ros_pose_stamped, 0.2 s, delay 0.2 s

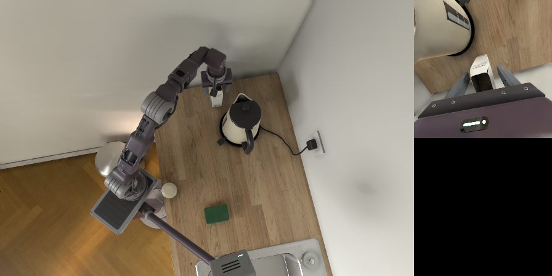R 617 -62 129, 4 0 -100, -65 76 -3, 76. Camera 243 -287 1127, 18 14 -97, 57 -82 -1
pose: {position: {x: 0.6171, y: -0.0620, z: 0.1286}, orientation: {x: -0.348, y: 0.937, z: -0.008, w: 0.018}}
gripper: {position: 0.0764}

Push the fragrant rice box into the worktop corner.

pose: {position: {x: 0.5848, y: -0.0836, z: 0.1616}, orientation: {x: -0.225, y: 0.971, z: -0.032, w: 0.078}}
gripper: {position: 0.0734}
